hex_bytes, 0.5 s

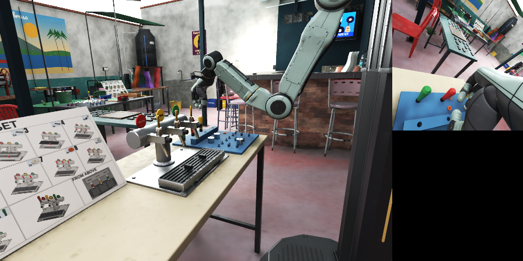R 10 187 1152, 2 100 4, -43 -3 90, 9, tips 22 36 129, 23 77 131, 8 52 89, -13 49 79. Base. Camera 1149, -1 25 97, 100 4 0

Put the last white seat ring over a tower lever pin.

4A3BE2A468167AFC6CEAB800800800800800800800800800800800800800800800
